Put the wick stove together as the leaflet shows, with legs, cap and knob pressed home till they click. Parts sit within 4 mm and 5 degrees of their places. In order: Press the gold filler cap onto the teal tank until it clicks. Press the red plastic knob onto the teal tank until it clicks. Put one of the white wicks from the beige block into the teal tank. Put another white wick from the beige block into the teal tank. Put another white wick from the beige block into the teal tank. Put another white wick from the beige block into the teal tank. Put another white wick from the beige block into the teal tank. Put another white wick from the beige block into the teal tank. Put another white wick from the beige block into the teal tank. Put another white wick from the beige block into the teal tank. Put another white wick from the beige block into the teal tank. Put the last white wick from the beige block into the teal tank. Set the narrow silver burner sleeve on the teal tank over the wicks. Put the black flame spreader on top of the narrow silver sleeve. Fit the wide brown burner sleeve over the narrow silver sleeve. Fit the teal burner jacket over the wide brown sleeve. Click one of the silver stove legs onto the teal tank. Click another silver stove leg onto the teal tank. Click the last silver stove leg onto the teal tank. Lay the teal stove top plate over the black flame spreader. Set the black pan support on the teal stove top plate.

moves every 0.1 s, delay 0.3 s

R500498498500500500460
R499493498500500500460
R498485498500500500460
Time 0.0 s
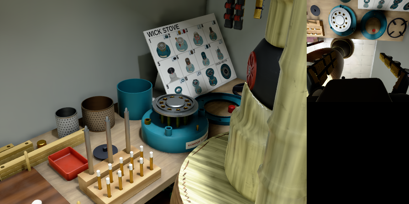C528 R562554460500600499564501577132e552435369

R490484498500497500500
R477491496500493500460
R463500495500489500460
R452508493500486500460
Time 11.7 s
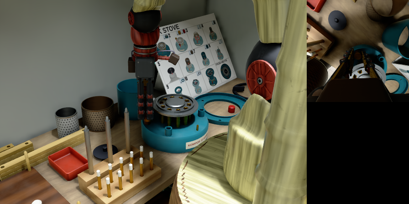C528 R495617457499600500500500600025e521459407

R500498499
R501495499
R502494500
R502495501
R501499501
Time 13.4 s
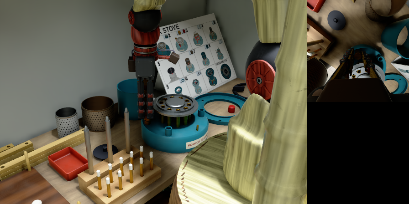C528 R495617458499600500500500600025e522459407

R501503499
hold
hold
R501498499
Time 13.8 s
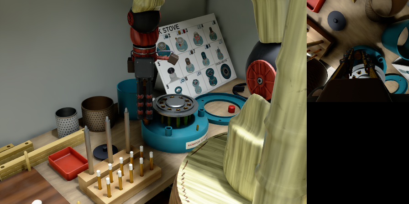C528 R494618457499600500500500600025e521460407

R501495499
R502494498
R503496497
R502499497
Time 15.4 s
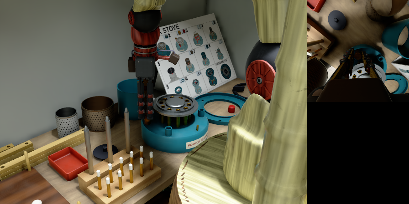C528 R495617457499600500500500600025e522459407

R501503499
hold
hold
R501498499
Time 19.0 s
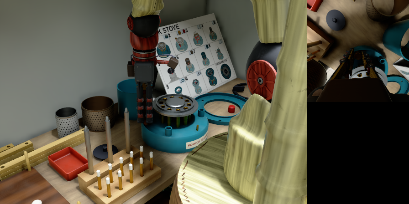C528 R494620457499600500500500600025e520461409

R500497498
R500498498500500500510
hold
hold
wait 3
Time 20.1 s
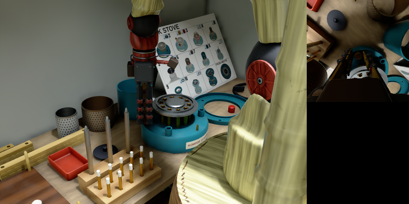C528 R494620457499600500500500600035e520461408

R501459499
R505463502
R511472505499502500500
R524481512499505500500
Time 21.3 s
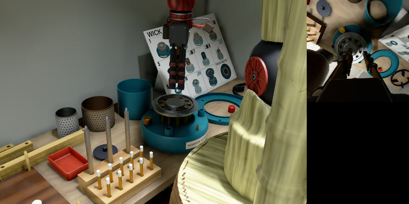C528 R521598471498600500518501598035e537451402

R544515522501508498500
R543517521500508498500
R542519520500508499500
R542521520501508499500
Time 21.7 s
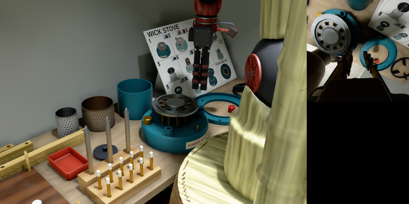C528 R540604482498600499531501595035e545456411

R541523520501508499500
R537525518501507499500
R532525516501506499500
R523521511501505499500
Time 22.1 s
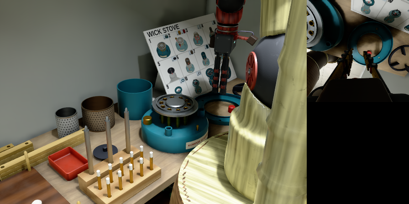C528 R559613491499600499542501591035e554464421

R514516506501503499500
R505508502
R501502499
hold
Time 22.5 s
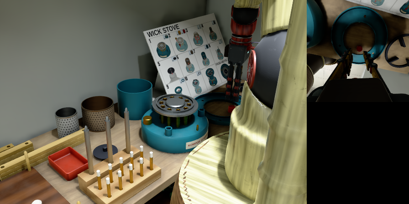C528 R570623497499600499549502587035e561473430

hold
R500508499
R500518499
R500522499
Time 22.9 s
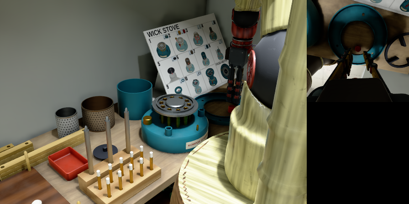C528 R571625498500600500550500587035e562475432

R500517500501500500474
R500509499
R500502498
hold
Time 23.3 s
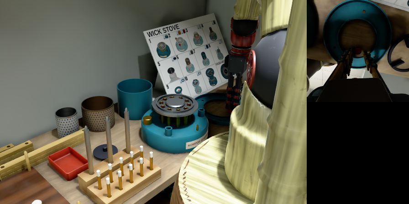C528 R572632498500600499550501587035e562480435

hold
hold
hold
hold
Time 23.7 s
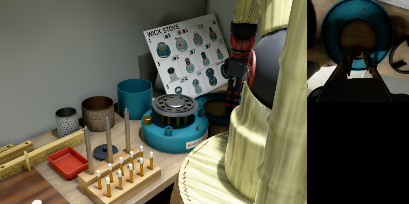C528 R571635498500600500550500587030e563481436

hold
R500486499
R499474497
R494465490
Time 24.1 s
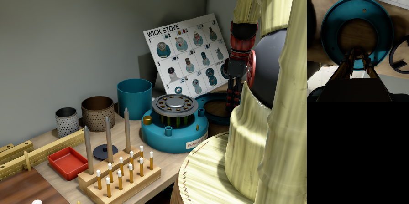C528 R571635498500600500550500587023e563481436

R487464480
R479465470
R474469463
R472473459
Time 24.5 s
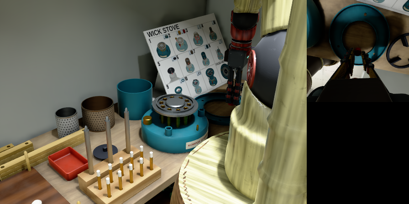C528 R570624496500600501550500587022e561475431

R470477458
R470479457
R470481457499501501500
R469482456
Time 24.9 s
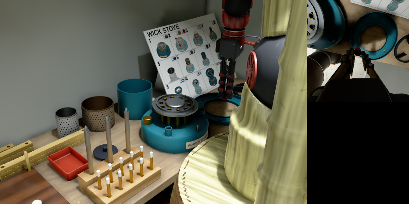C528 R558612480500600501550499587022e555461417

R468485455
R470488457
R473492461
R480498471
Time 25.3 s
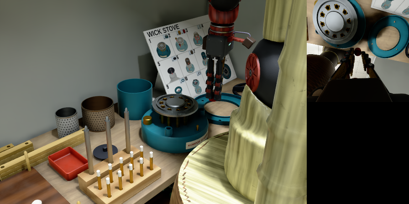C528 R547605464500600501550499586022e549451401

R487504482
R494504491
R499501497
hold
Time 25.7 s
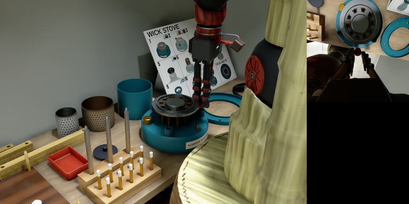C528 R535602447500600501550499586022e544446389

hold
R500506499
R499513499
R499519499500500501500
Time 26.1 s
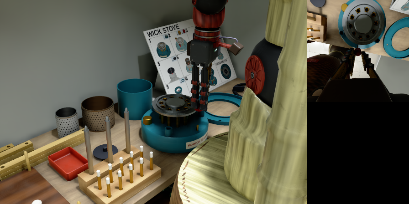C528 R534603446500600500550500586022e544446389

R500520500
R501517498
R500511498
R500505498
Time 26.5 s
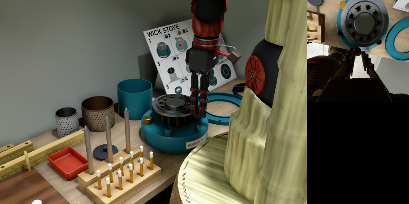C528 R534610446499600500550501586022e543449394

hold
hold
hold
R500501500
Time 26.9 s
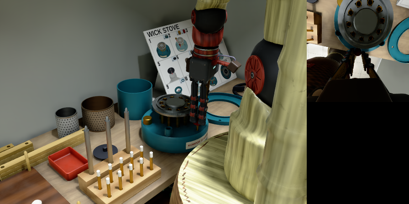C528 R534615446499600500550501586022e542452399

R500503500
R500503499
R500502499
R500502499
R500502499
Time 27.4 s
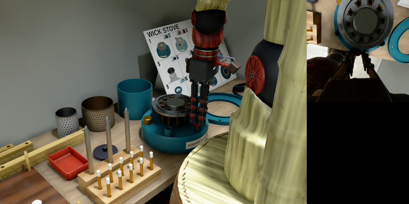C528 R534616446499600500550501586022e542453400

R500502499
hold
hold
hold
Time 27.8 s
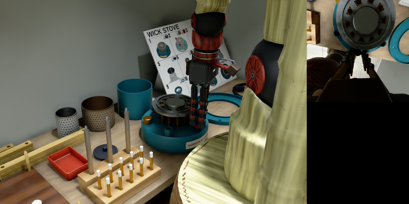C528 R534617446499600500550501586022e542454401

R500502499
R500507499
R500510499
R500510499
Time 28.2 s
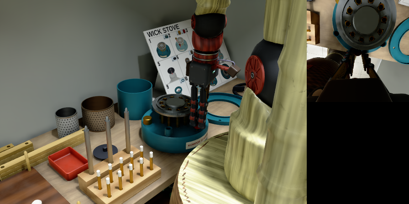C528 R534618446499600500550501586022e542454401

R500510499
hold
R500505499
R500501499
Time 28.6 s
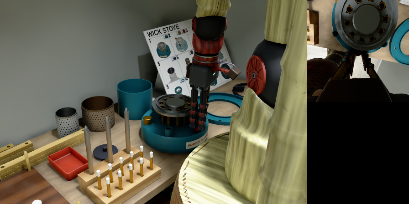C528 R534619446498600500550501586023e542456403

R500500499
hold
hold
R500498499
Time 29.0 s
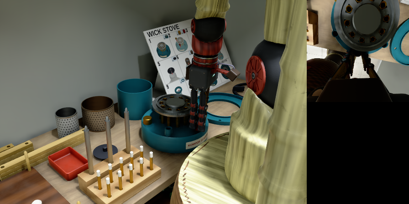C528 R534620446499600500550501586022e542456403

R500496499
R500495499
hold
hold
hold
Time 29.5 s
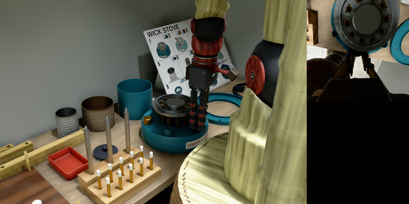C528 R534620446499600500550501586022e542456403

R500498499
R500499499500500500510
hold
hold
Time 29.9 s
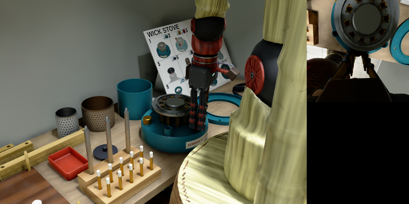C528 R534620446499600500550501586022e542456403

hold
hold
R501499498
R501497498500500500486
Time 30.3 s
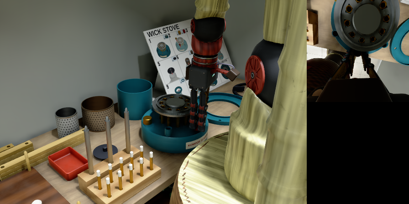C528 R534620446499600500550500586024e542456403

R501487498
R500475498
R500464498
R498461497
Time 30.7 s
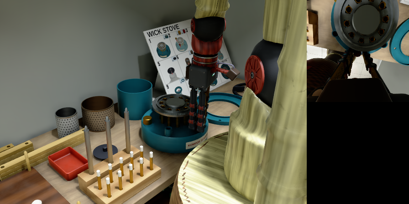C528 R534620446499600500550501586032e542456403

R493466492500501500500
R487475485500503500500
R477486475499505500500
R469494466499507500500
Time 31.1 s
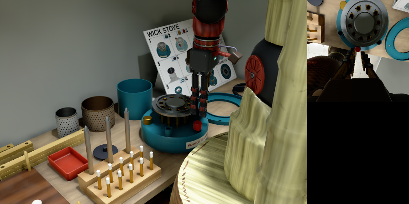C528 R534607446499600501550500586018e543448392

R465501461499508500500
R464505460499508500500
R465509460499507500500
R465512462499507501500
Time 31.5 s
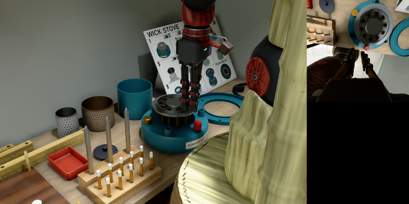C528 R524600436500600501557500582018e541444380

R468516464499507502500
R471518468499507502500
R480517477499505501500
R489514486
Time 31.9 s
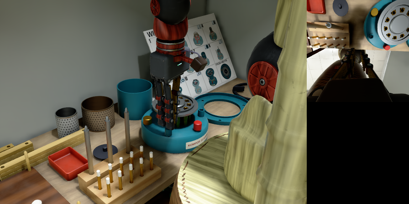C528 R509604420501600501566499576018e535444375

R496508494
hold
hold
hold
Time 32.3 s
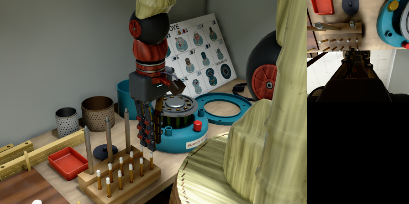C528 R500611409502600501571498571018e528447377

hold
hold
hold
R501499501
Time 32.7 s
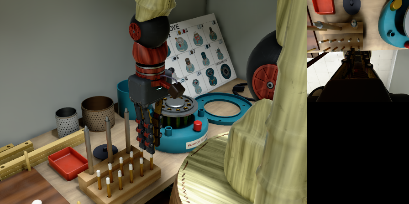C528 R500612409501600500571500571018e527447377

hold
R501499500
hold
hold
R503507500500501501500
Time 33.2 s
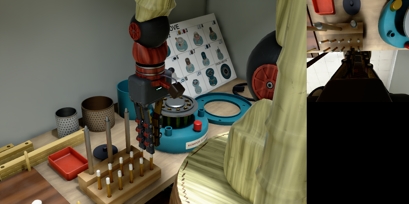C528 R499612409500600500571500571018e527447377

R505515501
R504517501
R502514500500500500482
R501508499
R501502500
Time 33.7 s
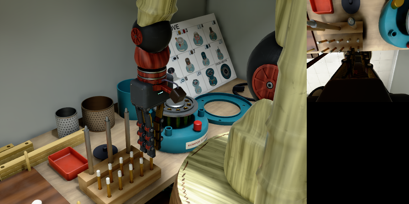C528 R500616409500600500571500570018e525449380

R501499500
hold
hold
hold
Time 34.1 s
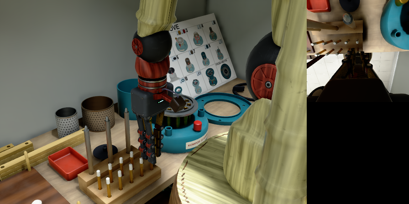C528 R500620410500600500571500570014e523452384

hold
hold
R501487500
R501475500
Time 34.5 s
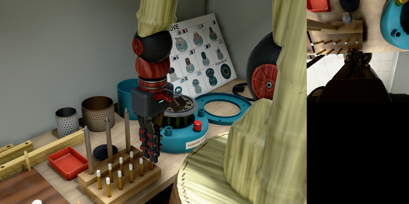C528 R500620410500600500571500570007e523452384

R503466502
R505463507
R507462519
R511463530
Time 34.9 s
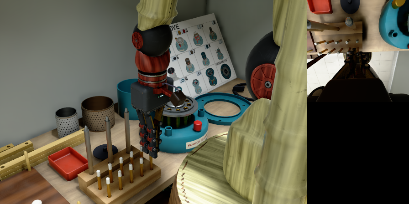C528 R500615410500600500571500570006e526449380

R515466538500500499500
R517470542
R518475544501500499500
R518479545
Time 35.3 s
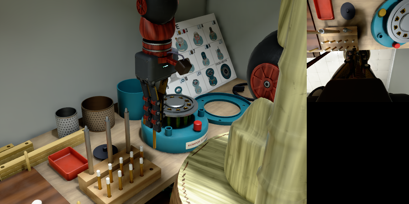C528 R503599417499600500571501570006e536442371

R518482547
R519486548
R519490549
R519494548
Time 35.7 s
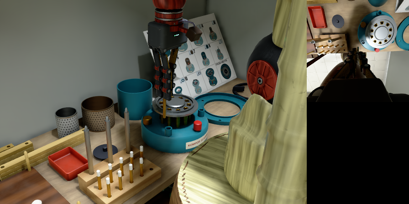C528 R509589433499600500571501570006e540440373

R518499546501499500500
R517504542
R512509530
R507511517
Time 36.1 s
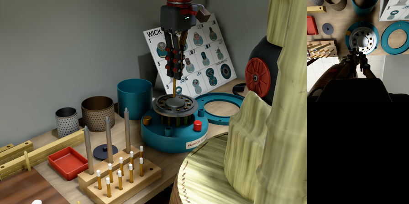C528 R518584456499600499571501570006e540443384

R503507506
R501501500e497497507
R500499498501500500500
R501499499
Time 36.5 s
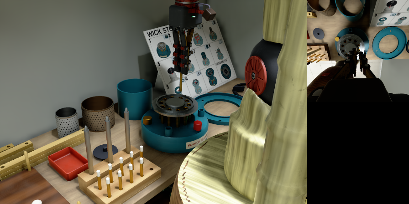C528 R523588471499600500571501571006e540447396

R501499500
R500505499
R500511498501500501500
R500511498
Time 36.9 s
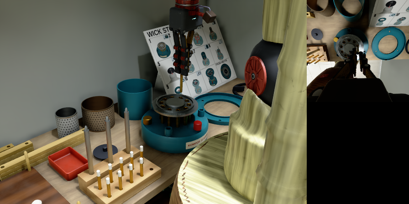C528 R523589471499600501571500571006e540447396

R500507498
R500506498
R500509498
R500518499
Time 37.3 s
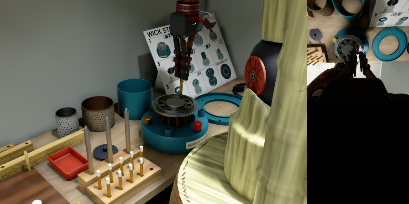C528 R523593471498600501570501571006e540448398

R500525499
R500525499
R501520498500500500510
R501510498501500500507
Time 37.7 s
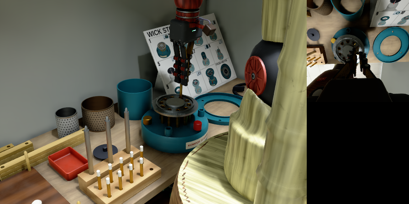C528 R523598471498600501571501571006e539451402

R501503498
hold
Re497499508
hold
